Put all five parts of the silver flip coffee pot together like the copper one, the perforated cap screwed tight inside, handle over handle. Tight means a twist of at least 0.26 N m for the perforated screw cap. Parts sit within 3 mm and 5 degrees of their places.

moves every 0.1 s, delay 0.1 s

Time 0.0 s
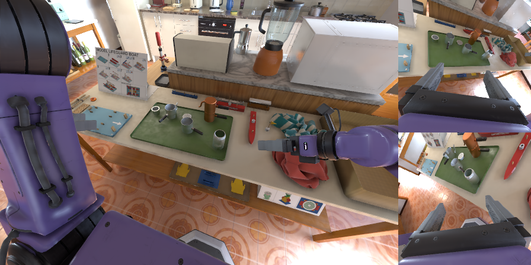C549 R558593320444566550583541538094e631553220 L414582335560554559578475443094e453511292

hold
B505500503
B518500512
B534501523
L501502505 B547501531
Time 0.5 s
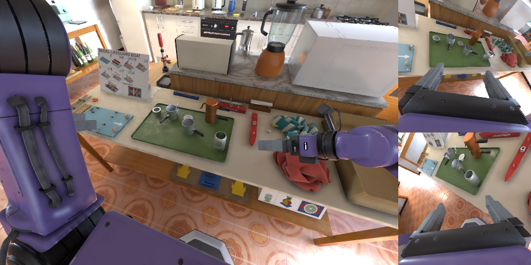C548 R558593321444566551583540539094e631553220 L414581335560554559578475443094e454511293

B552502534
R500501503 B550501532
B541501527
B526500517
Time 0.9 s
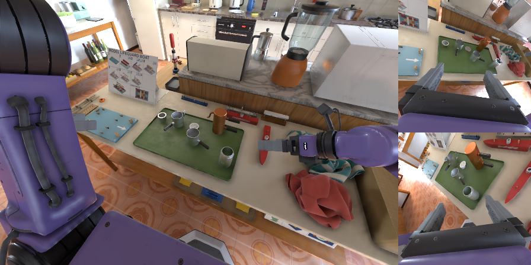C549 R558594320444566550583541538094e630552216 L414582334560554558578475443094e452510289

hold
hold
hold
hold
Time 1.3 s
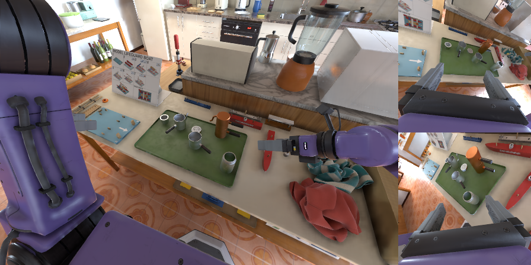C548 R558593320444566550583541538094e631553221 L414582335560554559578475443094e453511293

hold
hold
hold
hold
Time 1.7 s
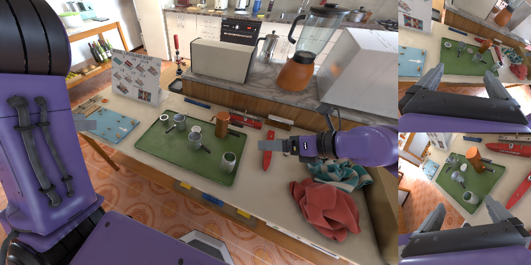C549 R558593320444566550583541538094e631552220 L414582335560554558578475443094e453511292

hold
L501501501500501500500
L502502502500504500500
L503504502499508499500
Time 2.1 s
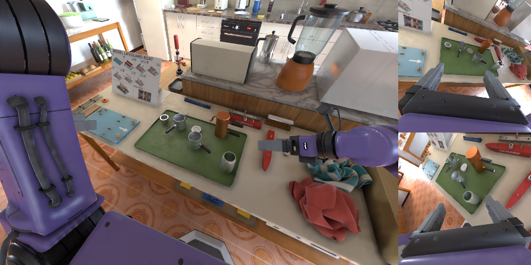C549 R558593320444566550583541538094e631552220 L414582335561554558577475442094e453511292

L504505503499512499500e482499500
L505507504500516498500e476499499
L507508507501521498500e470499499
L508509508502525498500e465501500
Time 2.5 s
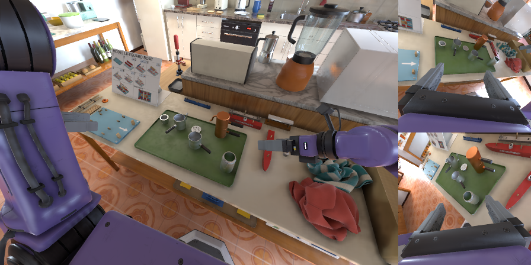C548 R558593320444566550583541538094e631552221 L415583336569554549569473433094e449510293

L510510512505528498500e460503501
L513512519508529497500e456507502
L518514529511528495500e454511504
L526516540514524494500e455515506
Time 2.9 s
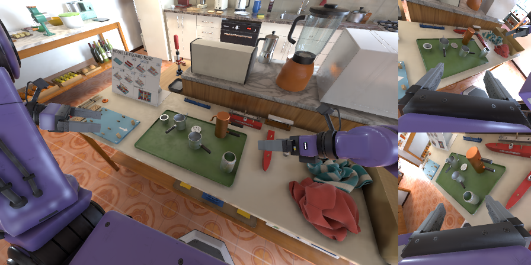C548 R558593320444566550583541538094e631553221 L420588341583548527542477412094e433512293

L535517551517518493500e457518509
L544514560521512491500e460521510
L551508566523508489500e461525511
L556498570526504488500e461528511
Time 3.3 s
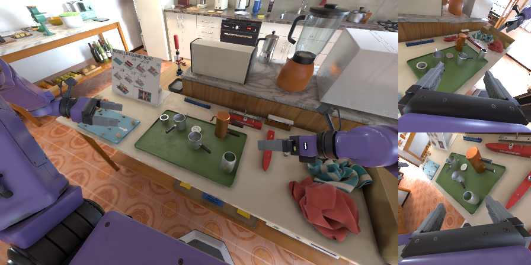C549 R558593320444566550583541538094e631553221 L432592358591536519523493403094e420519296

L558486573528500486500e462530510
L558475574528495485500e463532509
L557472572525490485500e467535510
L557479568517485487500e472537511
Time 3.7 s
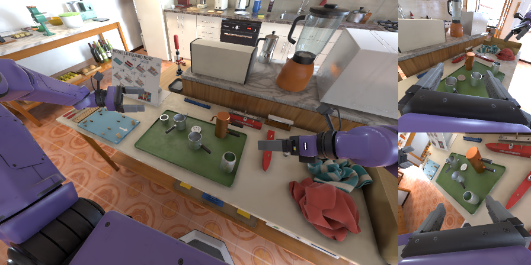C549 R558593320444566550583541538094e631553220 L448589378595517525523515404094e411526299

L556491562508481489500e478537513
L553501555501479491500e481537513
L547507548496477494500e483536512
L538508541493477496500e484535509
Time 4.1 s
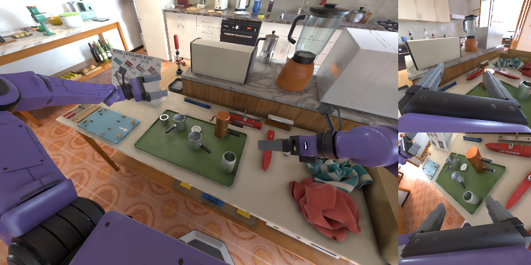C549 R558593320444566550583541538094e631553220 L465585398590503543542520412094e403538303

L528506536491477498500e483535505
L517503532489477500500e483535502
L506500528488478502500e482534499
L495498524487479504500e482533496
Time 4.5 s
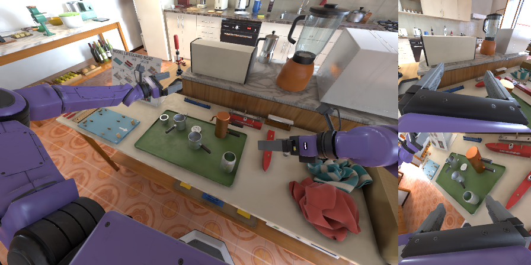C549 R558593320444566550583541538094e631552221 L474586411575506566565511425094e397551306

L484496519487479505500
L475495514486480505500e482529490
L466494509486481506500e483526488
L459492505486483506500e484524487
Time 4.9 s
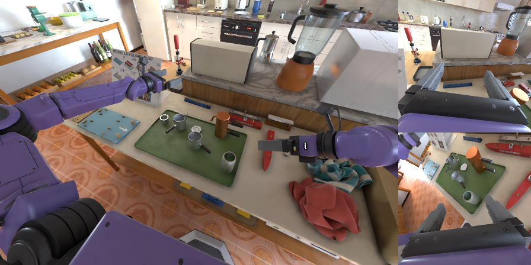C549 R558593320444566550583541538094e631552221 L470585416561518577578505437094e393559304

L454492500486484506500e484522485
L451492496486486506500e485519484
L449492491486487506500e486515483
L449491488487488505500e486514483
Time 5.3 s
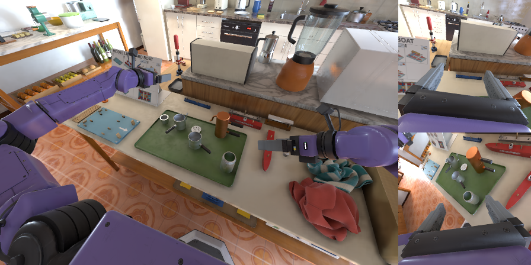C549 R558593320444566550583541538094e631552221 L456583416546533583587503451094e388566300

L451491485487489505500e488512483
L454492483488490504500
L457492482489492504500
L462493481490493503500
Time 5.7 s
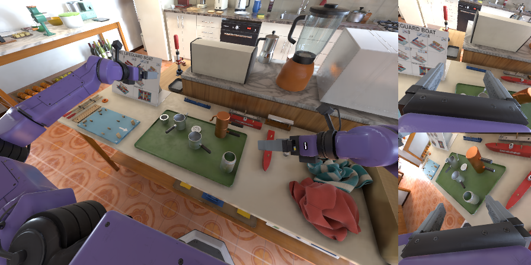C549 R558593320444566550583541538094e631552221 L438579411533547582593501462094e383570293

L467494482491494502500
L473494484492495502500
L478496487494496502500
L484497490495497501500
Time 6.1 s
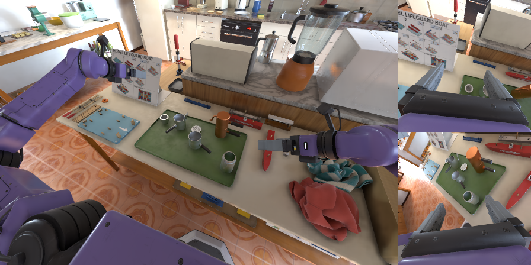C549 R558593320444566550583541538094e631552221 L429577406527555579595500468094e381572289

L490498493
hold
L497499498
hold
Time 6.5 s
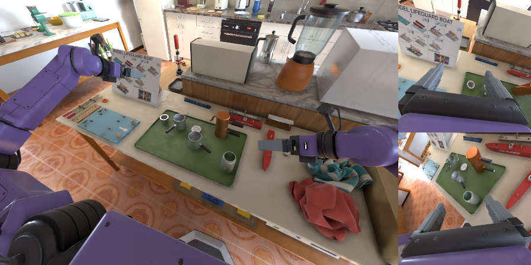C549 R558593320444566550583541538094e631552221 L426577404526557578595500469094e380573288

hold
L500500500
hold
R500500500500500500492 L501502500500500500480
R499503505503501496500 L505512501499500501500
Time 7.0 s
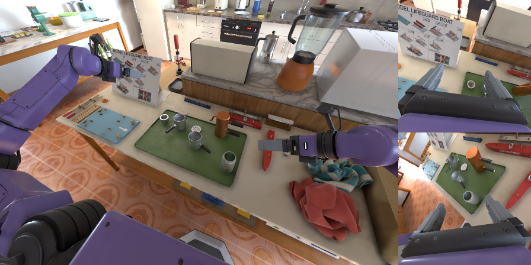C549 R558593320444566550583541538094e631552221 L426577404525557578595500469091e380573288

R498507510507502492500 L511525503498500501500
R497511516511503486500 L517540505497500502500
R497514520513503483500 L522551506496500502500
R498517520514504481500 L525558507495500502500
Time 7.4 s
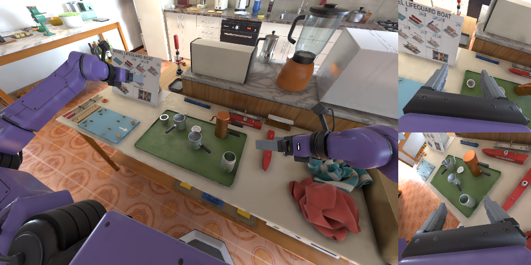C548 R557595324452567556587530539086e630550223 L429585405525559577595500469074e381573289

R499519517515504481500 L526561507495500501500
R500522512514503484500 L526563507495500501500
R500524507511502487500 L527563506494500502500
R500518504507501492500 L527563506495500502500
